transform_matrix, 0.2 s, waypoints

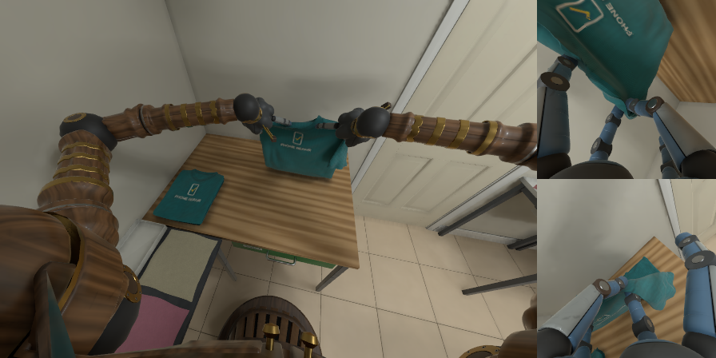R 812 -185 1188, 80 -1 -60, -60 3 -80, 0, tips 0 -10 181, 115 0 177, 0 7 182, -116 0 177. L 825 169 1188, 80 -1 -60, -60 3 -80, 0, tips 0 10 178, 116 0 177, 8 -8 180, -116 0 177. Base. Head 11 49. Camera 115 14 1625, 64 12 -76, 18 -98 0
right matrix: -0.025 -0.602 0.798 0.812 -0.999 0.031 -0.008 -0.185 -0.020 -0.798 -0.603 1.188; gripper: 0.000; thumb: 0.000 -0.010 0.181; index: 0.115 0.000 0.177; middle: 0.000 0.007 0.182; ring: -0.116 0.000 0.177
left matrix: -0.029 -0.603 0.797 0.825 -0.999 0.032 -0.012 0.169 -0.019 -0.797 -0.603 1.188; gripper: 0.000; thumb: 0.000 0.010 0.178; index: 0.116 0.000 0.177; middle: 0.008 -0.008 0.180; ring: -0.116 0.000 0.177
base: 0.000 0.000 0.000
head: 0.184 0.855

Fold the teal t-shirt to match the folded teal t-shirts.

right matrix: -0.026 -0.630 0.776 0.783 -1.000 0.026 -0.012 -0.184 -0.013 -0.776 -0.631 1.160; gripper: 0.001; thumb: 0.000 0.015 0.166; middle: 0.000 -0.028 0.160; ring: -0.115 0.000 0.177
left matrix: -0.030 -0.625 0.780 0.796 -0.999 0.036 -0.009 0.170 -0.022 -0.780 -0.626 1.160; thumb: 0.000 -0.008 0.167; index: 0.116 0.000 0.176; middle: 0.000 0.021 0.159
